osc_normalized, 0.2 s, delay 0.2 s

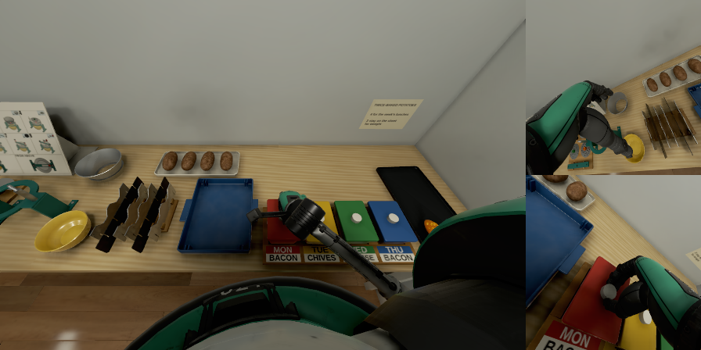R 314 -136 96, 0 0 -100, 98 -22 0, 21, tips 14 28 124, 24 65 125, 6 62 126, -10 43 56, -22 42 51. L 445 400 484, -1 0 -100, -100 0 1, 96, tips 15 12 123, 21 -106 124, 4 -106 125, -13 -107 122, -28 -104 102. Base. Head -12 50. Camera 79 -16 609, 62 -13 -77, -21 -98 0

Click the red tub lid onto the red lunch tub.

[0.000, 0.003, -0.024, 0.000, 0.000, 0.000, 0.88, 0.000, 0.000, 0.000, 0.000, 0.000, 0.000, 0.000, 0.000, 0.000, 0.000, 0.000, 0.000, 0.000, 0.000, 0.000, 0.000, 0.000, 0.000, 0.000, 0.000, 0.000, -1.00, 0.000, 0.000, 0.000, 0.000, 0.000, 0.000, 0.000, 0.000, 0.000, 0.000, 0.000, 0.000, 0.000, 0.000, 0.000, 0.000, 0.000, 0.000, 0.000, 0.000]
